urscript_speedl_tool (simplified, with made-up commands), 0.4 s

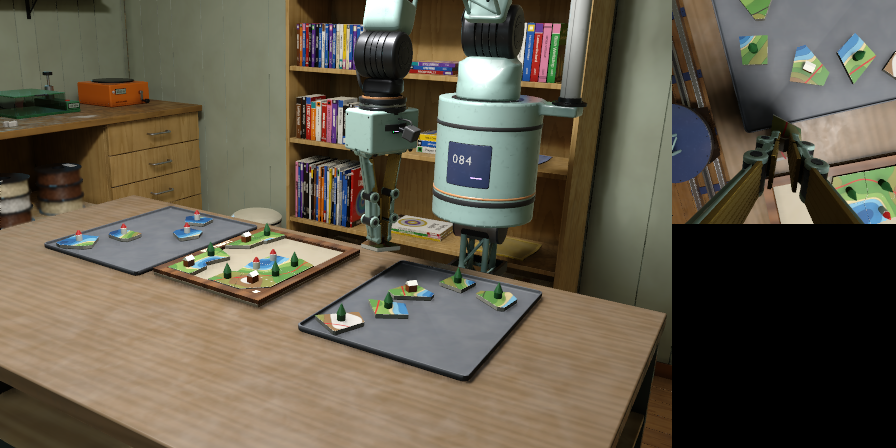R 94 404 1275, 1 100 0, -80 1 -60, 13. Camera 1298, 1 29 96, 100 -2 0

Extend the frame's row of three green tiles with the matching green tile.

speedl(in_tool([-0.117, 0.092, 0.000, -0.01, 0.01, 1.43]), a=5)
rq_move(255)
